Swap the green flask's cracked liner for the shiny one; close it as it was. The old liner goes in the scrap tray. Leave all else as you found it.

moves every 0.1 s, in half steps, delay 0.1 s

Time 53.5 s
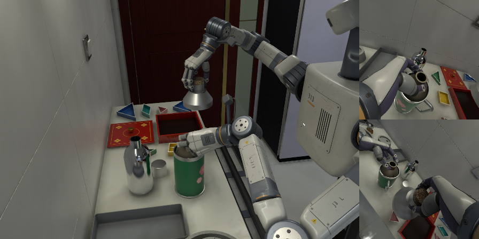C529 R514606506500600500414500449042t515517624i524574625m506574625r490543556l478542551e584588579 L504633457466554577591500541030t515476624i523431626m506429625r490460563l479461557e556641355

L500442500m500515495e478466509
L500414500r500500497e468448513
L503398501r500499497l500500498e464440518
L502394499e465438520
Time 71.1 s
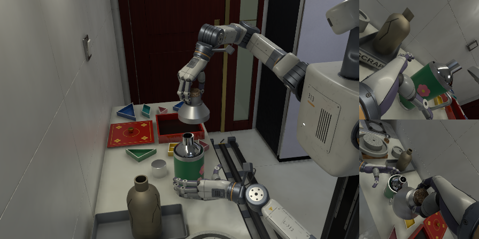C529 R509608484500600500425500434042t516517624i524574625m506574625r490543556l478542551e570575570 L508659448459509591591500541096t515537606i521371607m504369608r487369604l470376585e598672350

L478506547e471510545
L480504542e476508542
L484504535e482506535
L492502520e490504520
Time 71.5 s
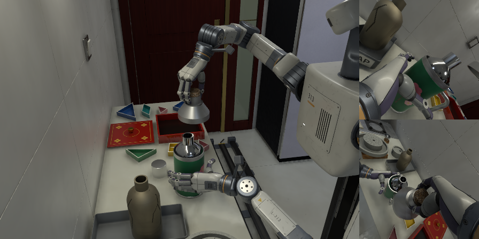C529 R509608484500600500425500434042t515517624i524574625m506574625r490543556l478542551e570575570 L504660457459509591591500541096t515537606i521371607m504369608r487369604l470376585e593674359

L498500507e496502508
Le498500501
hold
Lt493497504i502507508m500507509r498507508
Lt483484511i501507508m499508509r499507508
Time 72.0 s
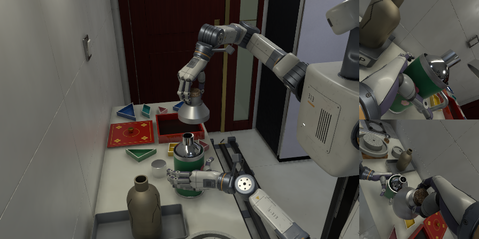C529 R509608484500600500425500434042t515517624i524574625m506574625r490543556l478542551e570575570 L503660458459509591591500541096t515536606i521371607m504369608r487369604l470376585e593674360

Lt484474514i501515509m499516508r499520510
Lt491472512i500521509m499520507r500522509
Lt500470508i500522508m500520506r500522507
Lt499473504i499518506m500516505r501520505
